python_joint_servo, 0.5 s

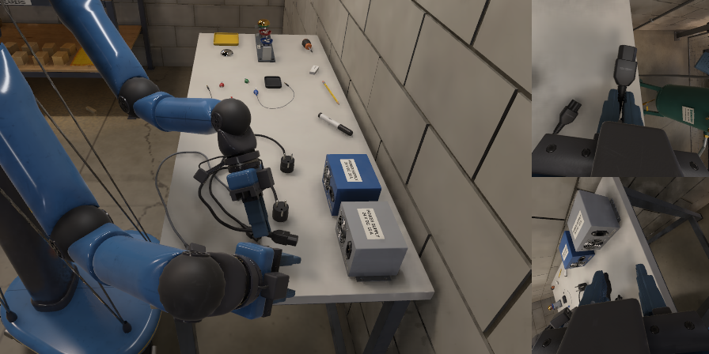R joints 44 32 88 53 -105 5, 584 -462 124, 59 51 -63, -20 -66 -72, 42. L joints -45 43 68 13 -75 30, 552 -318 78, 25 -55 -79, -33 -82 47, 9. Torso joints 578. Camera 504 -843 646, 8 77 -64, 100 -6 4
right.servo_j([0.767, 0.566, 1.540, 0.929, -1.833, 0.095])
right.gripper.move(0.042)
left.servo_j([-0.779, 0.744, 1.182, 0.224, -1.309, 0.521])
left.gripper.move(0.009)
torso.move(0.578)

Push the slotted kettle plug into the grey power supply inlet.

right.servo_j([0.654, 0.422, 1.772, 0.912, -1.816, 0.185])
left.servo_j([-0.690, 0.644, 1.277, 0.451, -1.153, 0.631])
left.gripper.move(0.000)
